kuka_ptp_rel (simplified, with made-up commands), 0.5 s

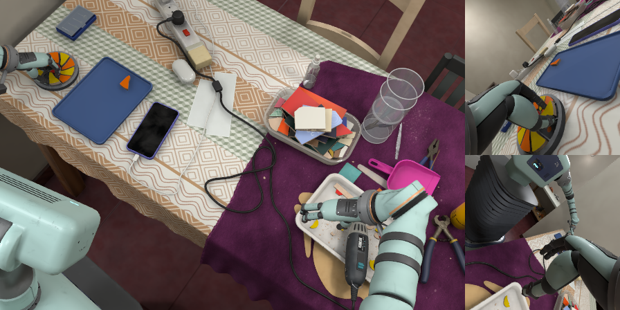R joints 102 70 -96 68 -61 104 40, 550 -275 171, 1 12 -99, -45 89 11, 61, tips 12 3 105, 18 76 105, 3 76 105. L joints -5 85 -2 94 126 -33 -31, 472 490 24, 15 -13 -98, -92 33 -19, 6, tips 13 -26 105, 13 -54 105, 6 -37 57. Torso joints 166. Base. Camera 134 -292 1155, 38 23 -90, 63 -77 7

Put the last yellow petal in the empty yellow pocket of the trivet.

R: GRIP(61.4)
L: GRIP(10.4)
L: SET_thumb({thumb_x -0.7, thumb_y 7.5, thumb_z 1.1})
L: SET_index({index_x -0.8, index_y -7.4, index_z 1.2})
